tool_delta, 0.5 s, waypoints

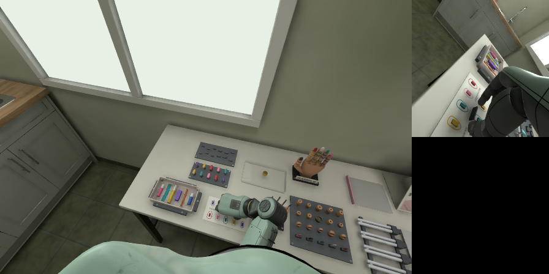R 94 817 292, 4 97 26, -95 -4 31, 22, tips 20 28 149, 20 84 150, 8 53 90, -13 49 80. Base. Head 41 49. Camera 847, 0 75 66, 100 0 0

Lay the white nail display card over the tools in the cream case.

R502500506500500500499t500502500i500499500m500500500r500499500 B500500500 E499500
